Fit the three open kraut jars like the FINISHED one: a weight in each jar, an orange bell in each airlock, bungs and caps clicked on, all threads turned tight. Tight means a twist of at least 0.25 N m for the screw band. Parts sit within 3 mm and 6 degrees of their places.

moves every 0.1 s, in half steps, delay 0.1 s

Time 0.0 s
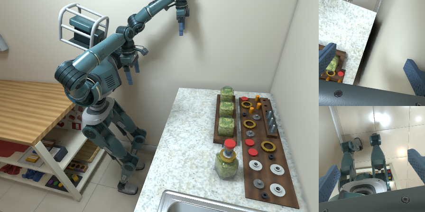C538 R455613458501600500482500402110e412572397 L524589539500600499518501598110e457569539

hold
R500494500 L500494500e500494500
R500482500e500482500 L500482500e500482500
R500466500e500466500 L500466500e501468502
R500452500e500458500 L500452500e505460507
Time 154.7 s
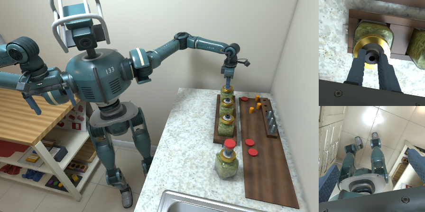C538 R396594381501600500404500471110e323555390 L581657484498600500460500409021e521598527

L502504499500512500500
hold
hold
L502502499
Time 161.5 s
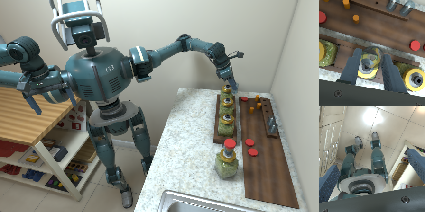C538 R397594380500600500404500471110e323554389 L577637451545589492480501402033e524600524

L487520502
hold
L499500498500500500500
L499500498
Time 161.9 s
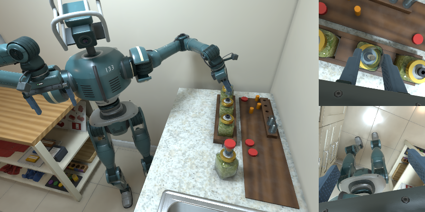C538 R397594380500600500404500471110e323554389 L573640452544589492480501402033e522600526

hold
Re502508503 L500502500e502512499
L500512500
L499520498
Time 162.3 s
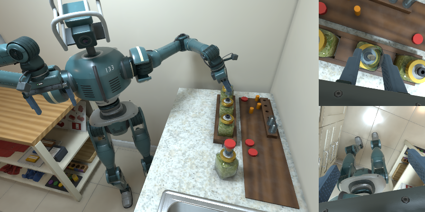C538 R397594380501600500404500471110e323554389 L572640451545589492480501402033e523601526

L499518498
L500512500
L503506500
hold
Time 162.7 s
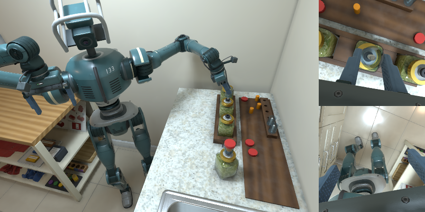C538 R397594380501600500404500471110e323555390 L572643451545589492480501402033e523601526

L501502502
L500502503
L497502502
L494502499
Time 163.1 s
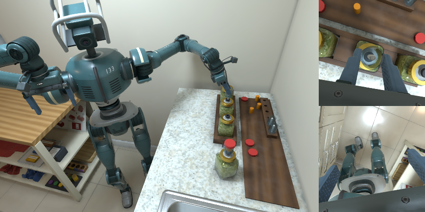C538 R397594380501600500404500471110e323555390 L572644452545589492480501402033e522601527

L497500495
L501500494
L504500495
L504500499
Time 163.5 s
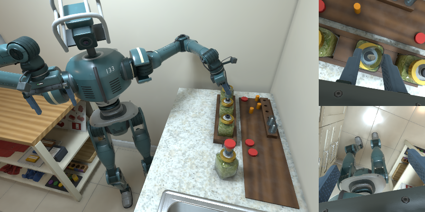C538 R397594381501600500404500471110e323555390 L572644451545589492480501402033e523601526

L503504500
L500510500
L499516498
L499518498
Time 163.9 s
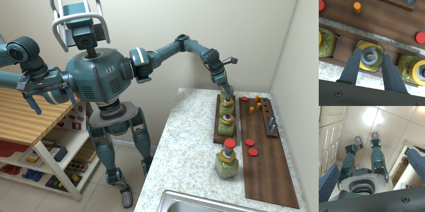C538 R396594381501600500404500471110e323555390 L572645451544589492480501402033e523601526

L499514498
L500510500
hold
hold
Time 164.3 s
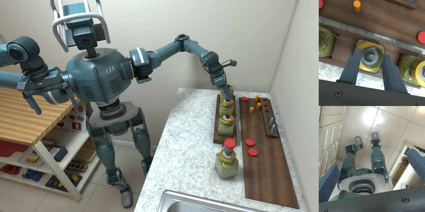C538 R397594381501600499404500471110e323555390 L572647451545589492480501402033e522601526

hold
L499500498500500500510
L499500498500500500509
hold
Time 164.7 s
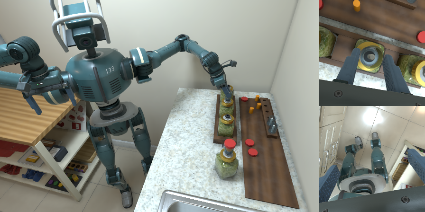C538 R397594380501600500404500471110e323555390 L572648451545589492480501402042e522601527

hold
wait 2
L501472502
L503444500500500500504e505506494
L508432494e512506486
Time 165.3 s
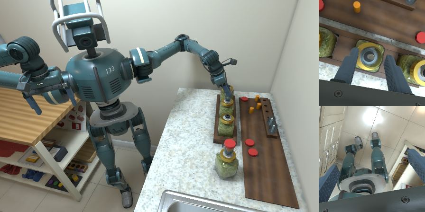C538 R397594380501600500404500471110e323555390 L572644451545589492480501402043e522600527

L515438487e522502475
L530466477
L544496465500502500500
L558526454500504500500
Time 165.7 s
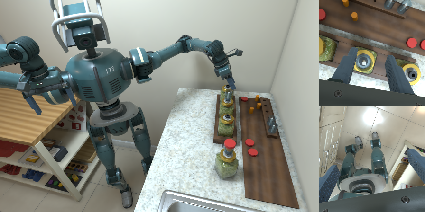C538 R396594380501600500404500471110e323555390 L577634448544589492480501402046e526601522

L567544449500504500500
L568554447500504500500
L570556446
L570556446499504498500
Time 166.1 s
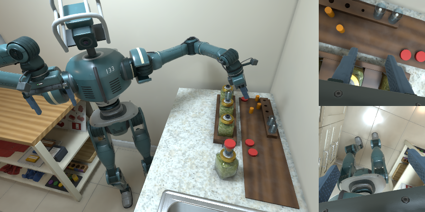C538 R397594380501600499404500471110e323555390 L589642438543590491477501403046e534601511

L570556446499504498500
L570556446499504498500
L567556446500504497500
L565554447500504497500
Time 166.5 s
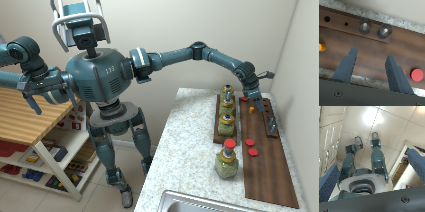C538 R397594380501600499404500471110e323555390 L606655425543590489475500403046e541603496

L563550451500504500500
L551540462
L537530472499502498500
L520514486
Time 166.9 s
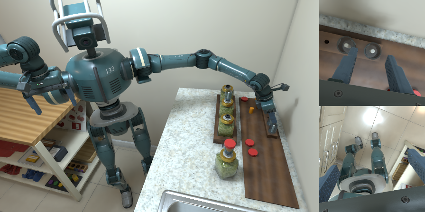C538 R397594380501600499404500471110e323555390 L618665416543590488473500404046e544607479

hold
L500500500
hold
L500504500500500500496
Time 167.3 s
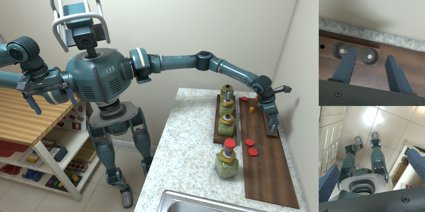C538 R397594381501600499404500471110e323555390 L619666415543589488472500404046e544608476

L500516500
L500532500
L500540500
L500540500
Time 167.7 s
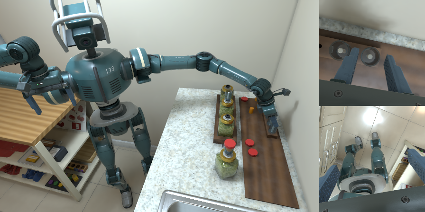C538 R397594380501600500404500471110e323555390 L619670415543589488472500404042e544609475

L500534500
L500526500
L500514500
hold
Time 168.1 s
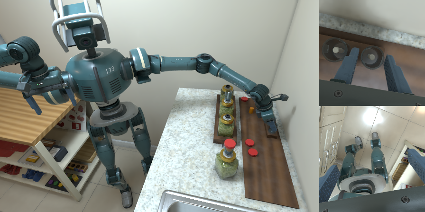C538 R397594380501600500404500471110e323555390 L619678415543589488472500404042e544611474

hold
L500500500500500500480
hold
hold
hold
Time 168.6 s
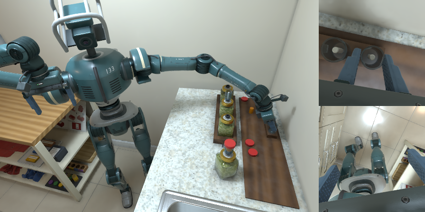C538 R397594380501600500404500471110e323555390 L619678415543589488472500404034e544611474

hold
hold
L500468500
L497438500
L484428501500502500500
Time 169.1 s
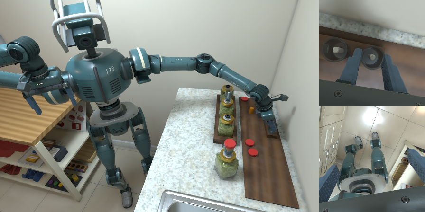C538 R397594380501600500404500471110e323555390 L619677415543589488472500404033e544611474

L463434504500504500500
L437440505500508500500
L416444505500510500500
L405446508500510500500
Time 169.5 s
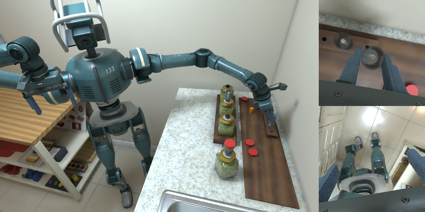C538 R397594380501600500404500471110e323555390 L614663415543589487470500405033e544606483

L403448507501510502500
L403448507501510502500
L401450506501512502500e488496542
L403448507500512503500e488500538
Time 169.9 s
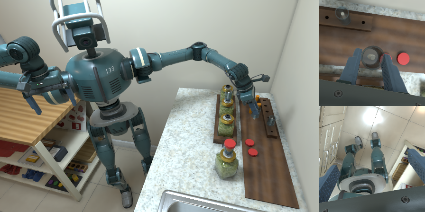C538 R397594380500600500404500471110e323555390 L594651417543589484463501407033e541603496

L403450507500510503500e492502530
L410460507501510502500
L422476503501510502500
L446500503
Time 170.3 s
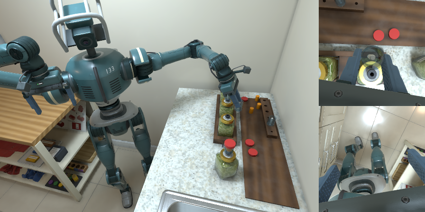C538 R397594381501600499404500471110e323555390 L571639419541589480455501411033e538603503

L468518500
L486518500501502502500
hold
hold
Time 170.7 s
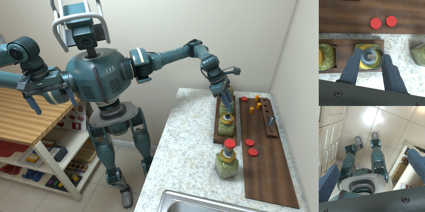C538 R397594380501600500404500471110e323555390 L563640419540589480452501412033e537602505

hold
L500512500
L500522500
L500520500
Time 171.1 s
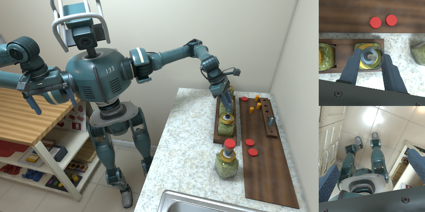C538 R397594380501600500404500471110e323555390 L563642419540590479452501412033e537602505

L500512500
L502506499
hold
L503502500
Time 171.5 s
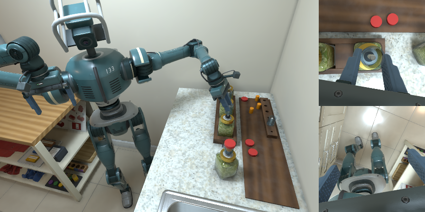C538 R397594380501600500404500471110e323555390 L563644419539590480452501412033e537602505

L501500504
L498500504499500498500
L496500501
L495500496
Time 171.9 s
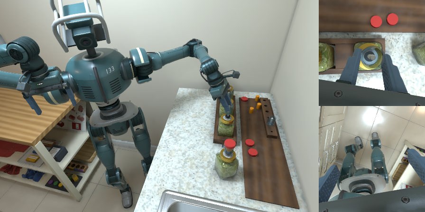C538 R397594380501600500404500471110e323555390 L563644420540589479452501412033e537602506

L498500494
L502500496
L504500499
L503506500
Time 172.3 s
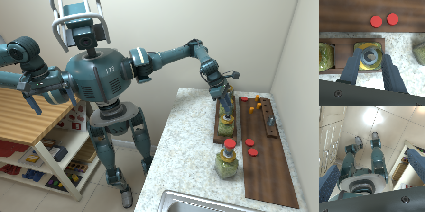C538 R397594381501600500404500471110e323555390 L563644419540589480452502412033e537602505

L500512500
L500516500
L500516500
L500514500
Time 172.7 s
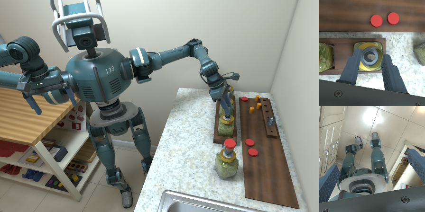C538 R397594380501600500404500471110e323555390 L563646419540589479452501412033e537602506

L500510500
hold
hold
L500502500500500500510
L500502500500500500509
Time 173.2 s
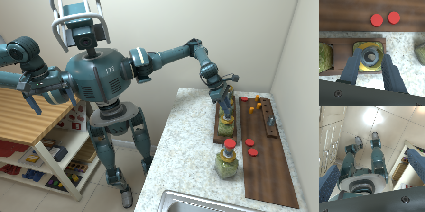C538 R397594380501600500404500471110e323555390 L563648419540589479452501412033e537602506

hold
hold
hold
hold
L500470500
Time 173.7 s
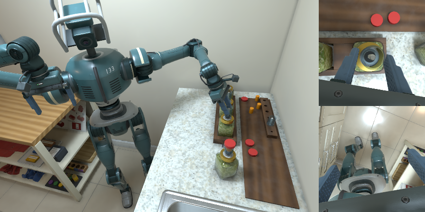C538 R397594380501600500404500471110e323555390 L563649419540589479452501412042e537602506

L502442499500500500504
L507432500
L519440503500498500500
L539466507500494500500
